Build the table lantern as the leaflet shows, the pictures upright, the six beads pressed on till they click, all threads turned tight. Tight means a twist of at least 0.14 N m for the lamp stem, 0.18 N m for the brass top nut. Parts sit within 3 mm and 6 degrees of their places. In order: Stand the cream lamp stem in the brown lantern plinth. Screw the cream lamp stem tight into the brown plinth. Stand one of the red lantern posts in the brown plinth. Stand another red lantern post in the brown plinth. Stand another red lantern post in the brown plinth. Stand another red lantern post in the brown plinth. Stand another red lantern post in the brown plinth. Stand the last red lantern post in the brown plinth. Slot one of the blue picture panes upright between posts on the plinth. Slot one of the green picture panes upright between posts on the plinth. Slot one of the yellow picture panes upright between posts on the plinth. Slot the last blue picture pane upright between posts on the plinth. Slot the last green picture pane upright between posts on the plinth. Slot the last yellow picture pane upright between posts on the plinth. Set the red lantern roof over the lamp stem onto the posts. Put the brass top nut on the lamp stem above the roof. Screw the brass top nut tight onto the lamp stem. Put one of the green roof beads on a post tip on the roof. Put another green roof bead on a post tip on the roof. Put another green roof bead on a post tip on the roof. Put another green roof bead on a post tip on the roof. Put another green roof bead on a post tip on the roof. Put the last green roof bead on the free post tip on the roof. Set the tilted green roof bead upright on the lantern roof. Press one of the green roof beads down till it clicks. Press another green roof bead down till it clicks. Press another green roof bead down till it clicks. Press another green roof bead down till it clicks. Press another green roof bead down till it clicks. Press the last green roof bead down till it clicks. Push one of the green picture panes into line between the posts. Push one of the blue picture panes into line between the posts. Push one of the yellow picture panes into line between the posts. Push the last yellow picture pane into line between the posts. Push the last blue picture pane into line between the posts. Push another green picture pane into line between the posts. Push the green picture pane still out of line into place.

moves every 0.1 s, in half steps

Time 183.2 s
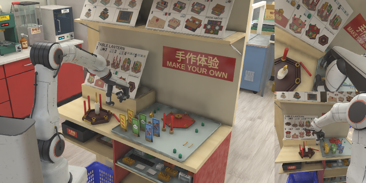C523 R474678625504600493576501565021t523533656i525590657m509561605r486557594l470556585e419575513

R504530499490508490500t501508498i500498500
R502538498493504493500t501506499
R502544498495502495500
R501546496496502497500t500502500
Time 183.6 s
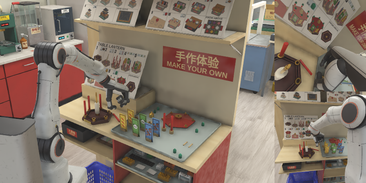C523 R475686624510599486579501561012t524542654i525589657m509561605r486557594l470556585e420577520

R498546498t500498500
R498538498t500500499i500497499m500500499r500500499l500500499
R500530498t500502500i500499500m500501501r500501500l500499500
R500516498i500499499m500501501r500501500
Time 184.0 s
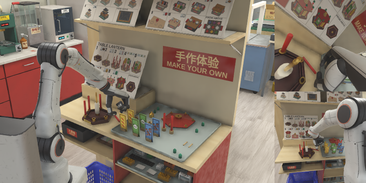C523 R475695624510598486579501561011t524543654i525588656m509561604r486557593l469556584e421579524

R500506498i500501500r500500501l501500501
R500500498
hold
hold
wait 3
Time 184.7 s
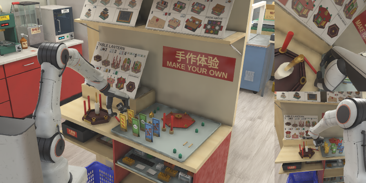C523 R475696624510598486579501561010t524544654i525589656m509562605r486557594l470555585e421579524

R498510500504496501500
R498524500506492503500
R498530498504494503500
R500528498
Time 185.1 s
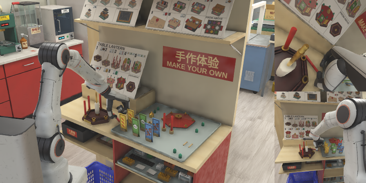C523 R475701625509599488577500564010t524544654i525589656m509562605r486557594l470555585e422579525

R500516498
hold
hold
R500500498
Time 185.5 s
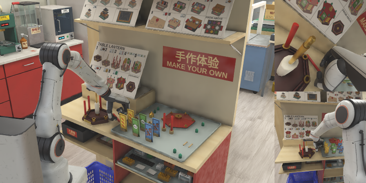C523 R475703625509599489577500564010t524544654i525589656m509562605r486557594l470555585e422580526

R500502498
R500502498
R500502498
R500504498
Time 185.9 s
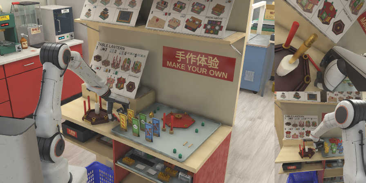C523 R475704625509599489577500564010t524544654i525589656m509562605r486557594l470555585e422580527

R500504498
R500504498
R500504498
hold
